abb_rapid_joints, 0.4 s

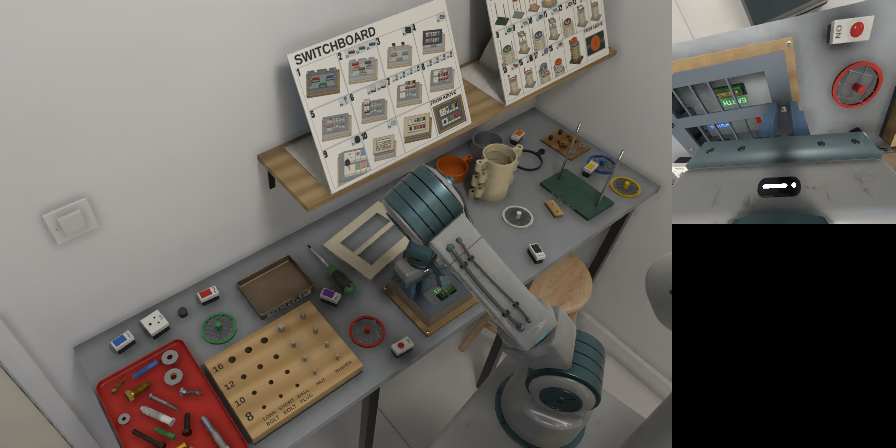R joints -22 44 -45 128 62 34 123, 435 -108 72, 0 0 -100, 25 97 0, 18. Torso joints 552. Base. Camera 13 599 1182, 47 -48 -74, -72 -70 0
MoveAbsJ [-21.6,44.4,-45.1,127.6,62.0,34.2,123.4], vmax, fine, tool0;
g_MoveTo 17.9;
Set_torso [551.5];
Set_base [0.0,0.0,0.0];

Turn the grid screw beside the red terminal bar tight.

MoveAbsJ [-14.2,40.0,-35.6,127.5,52.4,28.2,85.6], vmax, fine, tool0;
g_MoveTo 22.9;
